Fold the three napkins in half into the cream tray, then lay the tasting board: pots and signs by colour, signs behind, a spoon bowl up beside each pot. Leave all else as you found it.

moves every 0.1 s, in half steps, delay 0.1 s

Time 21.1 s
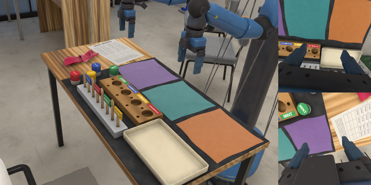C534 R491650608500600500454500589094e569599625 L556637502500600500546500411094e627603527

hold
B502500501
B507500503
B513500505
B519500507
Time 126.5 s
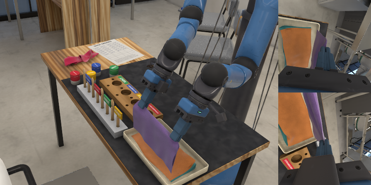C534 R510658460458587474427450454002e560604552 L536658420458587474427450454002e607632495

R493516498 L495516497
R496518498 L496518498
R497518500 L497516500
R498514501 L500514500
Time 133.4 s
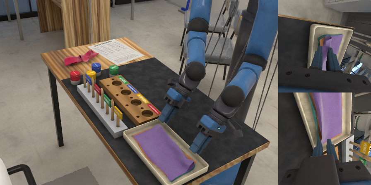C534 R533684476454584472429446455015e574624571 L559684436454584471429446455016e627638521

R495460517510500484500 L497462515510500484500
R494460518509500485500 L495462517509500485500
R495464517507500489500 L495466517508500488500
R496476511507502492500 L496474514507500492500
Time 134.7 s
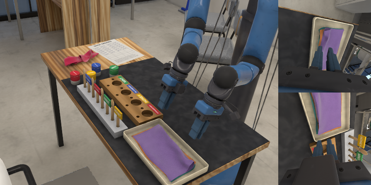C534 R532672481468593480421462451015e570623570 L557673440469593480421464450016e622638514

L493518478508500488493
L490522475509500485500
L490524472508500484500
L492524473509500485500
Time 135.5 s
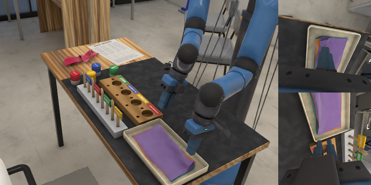C534 R532672481468593480421462451015e570623570 L554682431487599492416485447000e610634499

L502524496502500496500
L500522497502500496500
L500520497
L500516497
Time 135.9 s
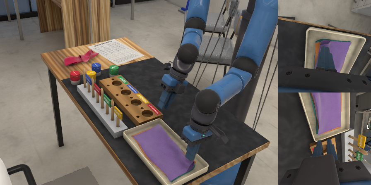C534 R532672481468593480421462451015e570623570 L554688430491599494416489447000e608633497

L501514502
L502510503
L505508503
L508506504
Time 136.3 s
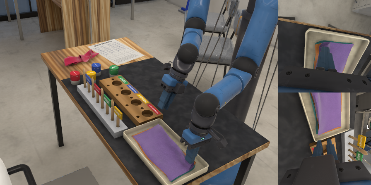C534 R532672481468593480421462451015e570623570 L554691430491599494416489447000e608633497

L508506504
L507504505
L508504507502498499500
L508506507
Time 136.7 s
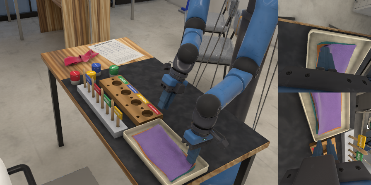C534 R532672481468593480421462451015e570623570 L556692431491599494416489447000e609633498

L508506504500500500500
L508506504
L507508505
L502508503
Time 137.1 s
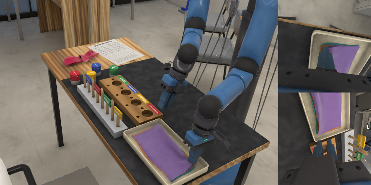C534 R532672481468593480421462451015e570623570 L558693432492599494416490446000e610634499

L501506502
L501504502
hold
L503500500
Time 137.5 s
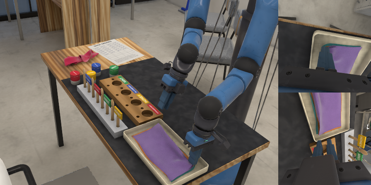C534 R532672481468593480421462451015e570623570 L558695432492599494416490447000e611634500

hold
hold
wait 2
R500498503502500499500 L498498501
R497498505502498499503 L498494501
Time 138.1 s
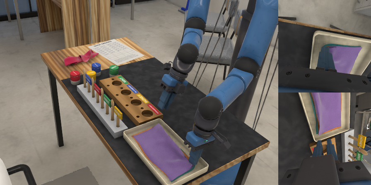C534 R532672481468593480421463451015e570623570 L558695432492599494416490446000e611634500

R495496509502498499500 L500488500
R492496516502500496506 L500482500
R487494526502500496500 L501476502
R483492534503500495503 L501472502
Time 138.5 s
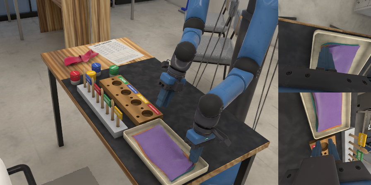C534 R531671484470594481421465450021e569623571 L558692432492599494416490447000e611634500

R478492540503500495500 L501472502
R475492546503500495504 L501472502501502502500
R470496552505500493500 L504472502
R466494557504502492504 L507472505498500501500
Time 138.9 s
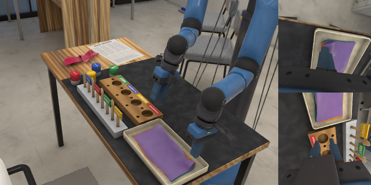C534 R526670493474595484420469449028e568626576 L559686433491599495416489447000e611634500

R461494564504502492500 L507474509497500502500
R455494572505502493503 L510474513497500505500
R450496578505504493500 L513474513496500508500
R448494582505506493504 L516474513496500508500
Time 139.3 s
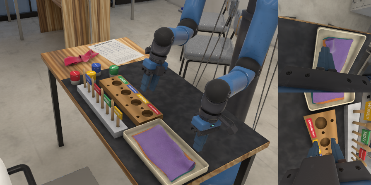C534 R516668508480597487417476449035e565629584 L561680435488599492416485447000e613635502

R445496585505506493500 L515476516495500507500
R442496587505504493504 L515478516495500507500
R441496590507504492500 L515476516496500508500
R443496589505506493504 L515476516496500508500
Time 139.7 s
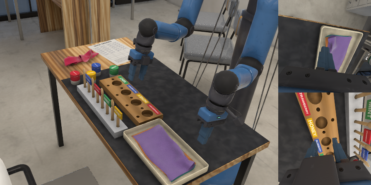C534 R504668527485598491414482451043e561631592 L564674438482598489417478448000e618637508

R445498588505506493500 L512480516495500507500
R445498588505504493503 L508480514495500507500
R445498585503504495500 L507480512497500505500
R446500584503504495503 L506482511497500505500
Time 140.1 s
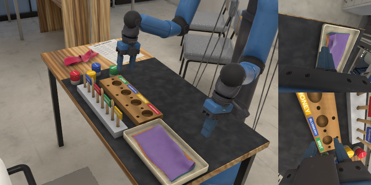C534 R491667547490599494412488454050e557632598 L566669441476596485419472449000e622638513

R446500584503504495500 L506484511497500505500
R445500585505504496503 L506482511497500505500
R446500586505504496500 L506482511497500505500
R446500586503504495503 L504484512497500505500
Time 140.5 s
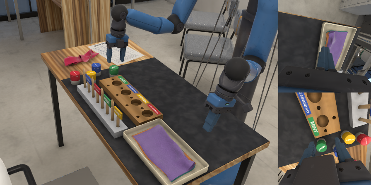C534 R479667566494600497410493457056e552631602 L568665444473595482420467450000e624638516

R446498586503504495500 L503484510497500505500
R446500586502504496503 L503486510497500505500
R443500586502504496500 L502486509497500505500
R446498584503504498500 L500486510498500504500
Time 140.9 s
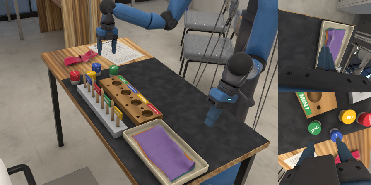C534 R467668585498600498409497459062e543629607 L568662446469593480421463451000e626638520

R456498571503502498500 L502490509498500504500
R467500555503502498500 L501492507498500504500
R476498537
R486498521500502500503
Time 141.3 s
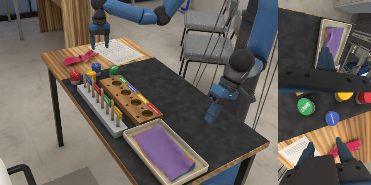C534 R457667600501600500408500461062e535625612 L568660448466591478423460451000e628638522

R493498511 L500498500
hold
hold
hold
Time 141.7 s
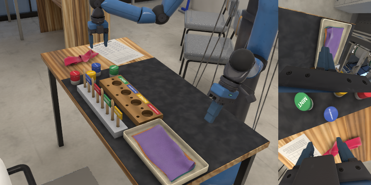C534 R456667602500600500408500461065e533624613 L568660448466592478423460451000e628638522

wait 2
B502500503
B509500513
B517500526
B524499536
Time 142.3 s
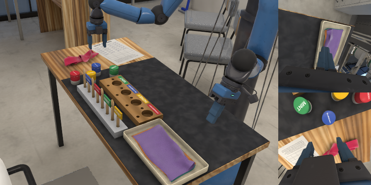C534 R454667596500600500409500459065e532624610 L570659446466591477424459449000e627638521

B527499541
L496504498500500500500 B526500540
L501500502 B521500533
B514500522
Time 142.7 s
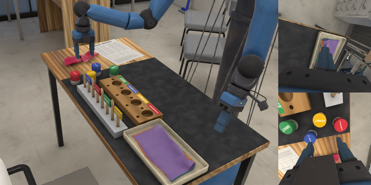C534 R441668570501600500414501448065e518624595 L575660435470592474431460440000e624638518

hold
hold
hold
hold
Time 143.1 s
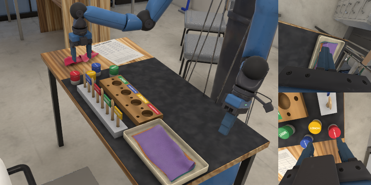C534 R440667565500600500416500446065e515624589 L578660433470591473432459439000e623638517

hold
hold
hold
hold
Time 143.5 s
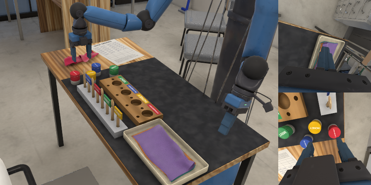C534 R440667565501600500416500446065e515624589 L577660433470591473432460439000e623638517

hold
R500494500 L500494500
R500484500e500484500 L500484500e500484500
R500474500e500470500 L500474500e501470502
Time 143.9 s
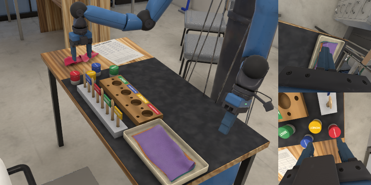C534 R440666565500600500416500446065e515624589 L578659433470591473432460439000e623638516

R500474500e500472500 L500474500e501472502
Re500486500 Le500486500
hold
R500500500
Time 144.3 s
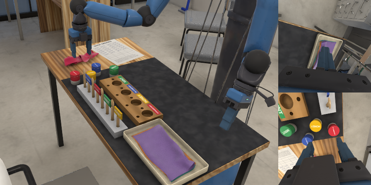C534 R440662565500600500416500446065e515619589 L578655433470591473432459439000e623633517

hold
hold
R497502500
R495508497
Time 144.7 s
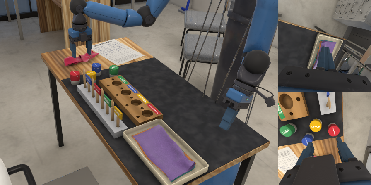C534 R440662565500600500416500446065e515619589 L577655433470591473432460439000e623633517

R488518494
R481526489
R477534487
R474542487
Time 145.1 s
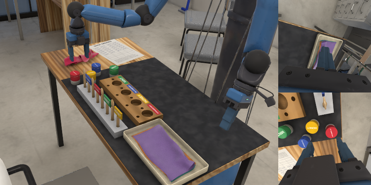C534 R437667563501600500416501446065e513617588 L577655433470591473432459439000e623633517

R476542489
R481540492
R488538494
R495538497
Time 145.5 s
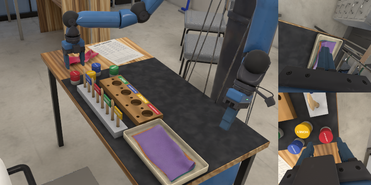C534 R432677561501600500416501446065e508613587 L577655433470591473432459439000e623633517

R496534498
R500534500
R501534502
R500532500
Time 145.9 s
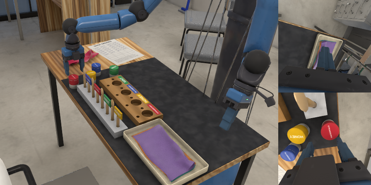C534 R431685561500600500416500446065e506612586 L577655433470591473432459439000e623633517

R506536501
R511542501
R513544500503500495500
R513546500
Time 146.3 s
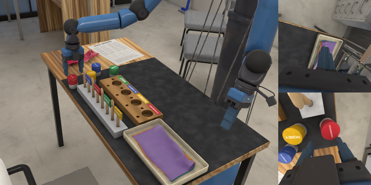C534 R430685561496600498415495447065e505611586 L578655434470591473432459439000e623633517

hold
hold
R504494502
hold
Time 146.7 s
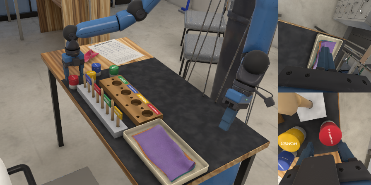C534 R431692560500600500415500447065e505611585 L577655433470592473432460439000e623633517

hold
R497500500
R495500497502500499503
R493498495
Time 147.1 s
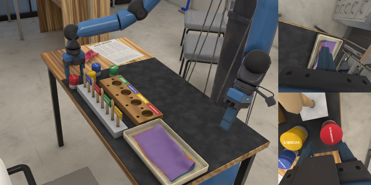C534 R431691561500600500415500447065e504610585 L578655433470591473432459439000e623633517

R493496495500500500504
R493494495
R492492493500500500506
R494494492
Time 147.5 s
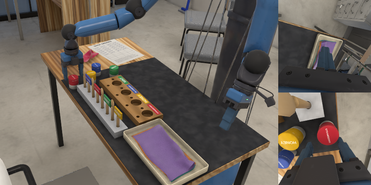C534 R430690559500600500416500447071e502608584 L577655433470591473432459439000e623633517

R495494491
R498494488
R503494485
R508496484
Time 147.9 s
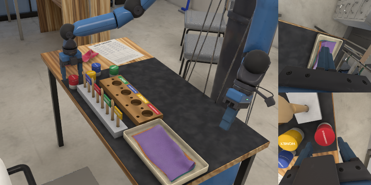C534 R429689557500600501415500447071e501606583 L577655433470591473432460439000e623633517

R510498484
R509500485
R509500485
R508500488
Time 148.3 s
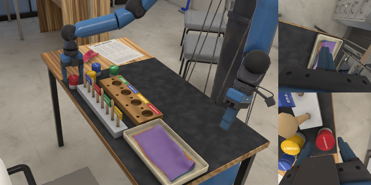C534 R431689554500600501416500447071e502607581 L577655433470591473432459439000e623633517

R508500491
R505500493
R505500496
hold
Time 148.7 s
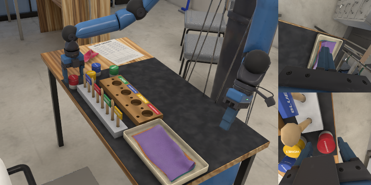C534 R432689552500600501416500446071e503608581 L577655433470591473432459439000e623633517

R500500500
hold
hold
R497502500500500500495
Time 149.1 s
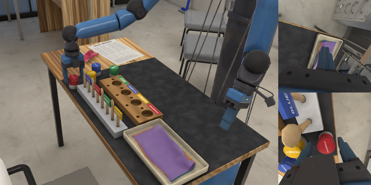C534 R432689552500600500416500446071e503608580 L577655433470591473432459439000e623633517

R494504499
hold
hold
R500500500500500500495
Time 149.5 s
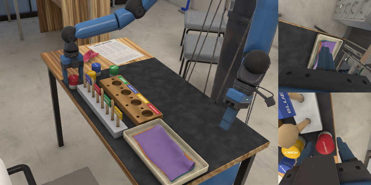C534 R431689551500600501416501446066e502607580 L577655433470591473432459439000e623633517

hold
R500500500500500500495
hold
R500500500500500500495
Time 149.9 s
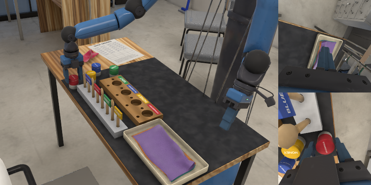C534 R431690551500600501416501447056e502606580 L577655433470591473432459439000e623633517

hold
R500498500500500500495
hold
R500500500500500500495
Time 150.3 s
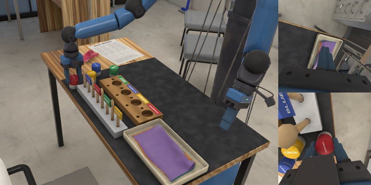C534 R431689551500600501416501447047e502606580 L577655433470591473432459439000e623633517

hold
R500498500500500500495
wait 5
R500494500
R501488502498500501500
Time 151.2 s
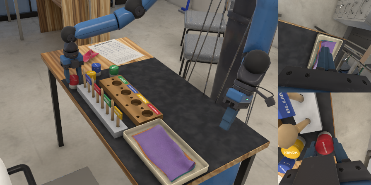C534 R431689551501600501416501447046e502606580 L577655433470591473432459439000e623633517

R501482502
R501478502
R500472503
R501470504
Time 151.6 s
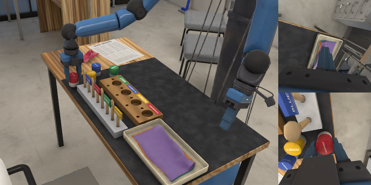C534 R431686552500600500416500447046e504608581 L577655433470591473432459439000e623633517

R501466504
R508462507
R516460513
R522462518
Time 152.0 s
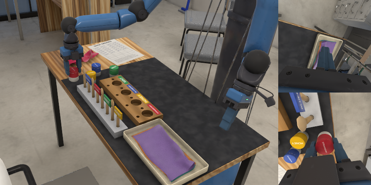C534 R432678553500600500416500447046e506611582 L577655433470591473432460439000e623633517

R528466519
R535478518
R541490519500500500500
R553498522
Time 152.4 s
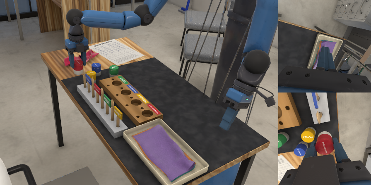C534 R438671557500600500416500446046e513617586 L577655433470591473432459439000e623633517

R566500524
R573500524
R576500521
R571500515
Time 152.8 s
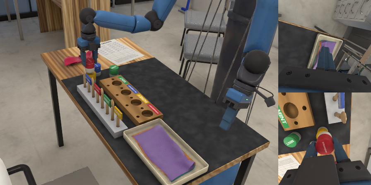C534 R452671562499600500416499446046e526625591 L577655433470591473432460439000e623633517

R562500507
R555502495
R552504482
R555506466
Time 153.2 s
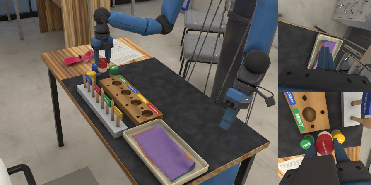C534 R466671563499600500416499446046e538630594 L577655433470591473432459439000e623633517

R559506455
R562508446
R561510439
R559510433
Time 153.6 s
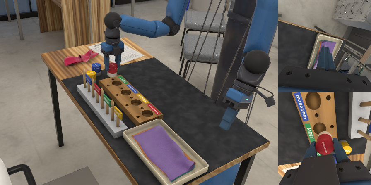C534 R479673554499600500416500446046e546631595 L577655433470591473432459439000e623633517

R558510431
R552508433
R549506436
R546504435
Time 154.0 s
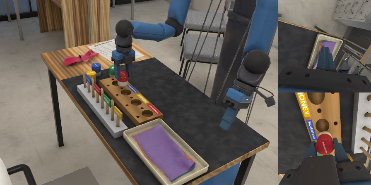C534 R492675539499600500416500446046e549632593 L577655433470591473432459439000e623633517

R544504434
R543502432
R545500431
R546500430
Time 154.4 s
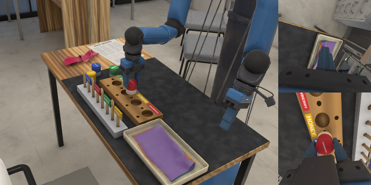C534 R502676524499600500416500446046e549631588 L577655433470591473432459439000e623633517

R544500429
R540502435
R537502440
R532500447
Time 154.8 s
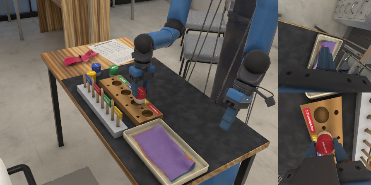C534 R512677509500600500416500446046e548629579 L577655433470591473432459439000e623633517

R526502456
R519504469
R514504479
R510506487
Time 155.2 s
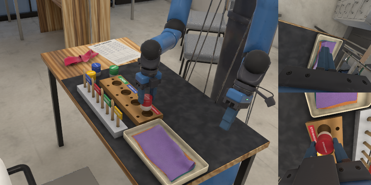C534 R518678499500600500416500446046e548627573 L577655433470591473432459439000e623633517

R507508489
R504508492
R502506496
hold
